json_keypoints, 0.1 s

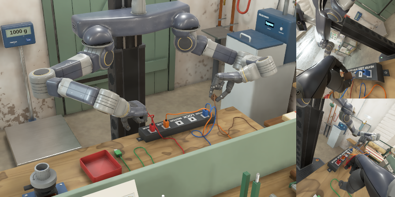R 403 -205 135, -24 16 -96, -26 94 22, 24, tips 15 20 124, 15 74 125, 7 43 74, -10 40 66, -22 39 59. L 375 174 143, -1 -56 -83, 80 49 -34, 10, tips 16 -28 124, 16 -60 126, 7 -45 62, -10 -43 56, -22 -42 51. Base. Camera 1516 -717 900, -78 40 -48, 46 89 0
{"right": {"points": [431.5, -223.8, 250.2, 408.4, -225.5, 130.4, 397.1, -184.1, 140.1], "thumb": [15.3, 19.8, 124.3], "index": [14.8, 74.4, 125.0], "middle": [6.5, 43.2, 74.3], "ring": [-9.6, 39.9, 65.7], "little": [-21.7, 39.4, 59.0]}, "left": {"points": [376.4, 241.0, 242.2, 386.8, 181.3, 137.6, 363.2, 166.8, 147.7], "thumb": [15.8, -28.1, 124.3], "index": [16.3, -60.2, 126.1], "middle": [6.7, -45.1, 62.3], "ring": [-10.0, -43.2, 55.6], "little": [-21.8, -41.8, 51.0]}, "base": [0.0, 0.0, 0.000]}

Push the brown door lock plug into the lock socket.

{"right": {"points": [442.8, -251.2, 246.0, 412.6, -259.3, 128.1, 404.7, -216.9, 135.3], "thumb": [15.4, 19.7, 124.3], "index": [14.7, 74.4, 125.0], "middle": [6.5, 43.3, 74.4], "ring": [-9.7, 39.8, 65.8], "little": [-21.6, 39.4, 59.1]}, "left": {"points": [362.2, 227.7, 233.5, 371.6, 155.6, 137.5, 354.2, 147.9, 143.7], "thumb": [16.7, -42.1, 120.4], "index": [18.5, -44.5, 120.6], "middle": [6.6, -45.1, 62.2], "ring": [-10.3, -42.7, 55.7], "little": [-21.2, -41.2, 51.8]}}
